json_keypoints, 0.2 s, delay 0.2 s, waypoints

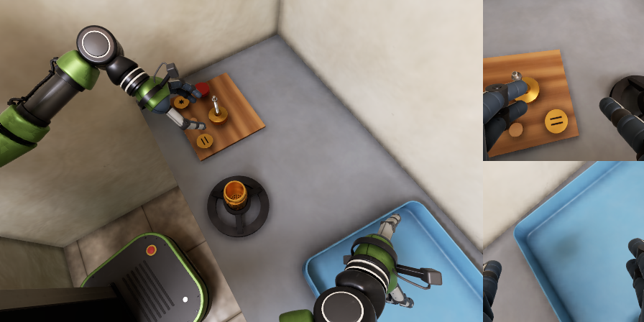R 655 -432 973, 57 -36 -74, -69 -69 -21, 126, tips 0 -75 146, 12 74 147, -12 74 147. L 579 102 977, 58 -32 -75, -45 -89 3, 74, tips 0 47 146, 12 -45 146, -12 -45 146. Base. Camera 428 -285 1522, 24 34 -91, 75 -66 -5
{"right": {"points": [586.0, -388.8, 1061.1, 705.5, -381.2, 987.7, 604.2, -482.1, 957.6], "thumb": [0.0, -74.9, 145.6], "index": [11.5, 73.6, 146.7], "middle": [-11.5, 73.6, 146.7]}, "left": {"points": [509.8, 140.5, 1066.6, 557.8, 59.5, 978.5, 600.7, 143.6, 975.2], "thumb": [0.0, 46.6, 145.6], "index": [11.5, -45.0, 146.4], "middle": [-11.5, -45.0, 146.1]}, "base": [0.0, 0.0, 0.000]}

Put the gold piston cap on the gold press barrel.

{"right": {"points": [586.7, -388.9, 1061.1, 705.9, -380.9, 987.2, 604.7, -482.0, 957.5]}, "left": {"points": [536.1, 163.2, 1002.8, 601.7, 104.1, 908.7, 616.8, 197.8, 908.3], "thumb": [0.0, 46.5, 145.6], "index": [11.5, -45.4, 146.3], "middle": [-11.5, -45.4, 145.7]}, "base": [-0.6, 0.0, 0.000]}
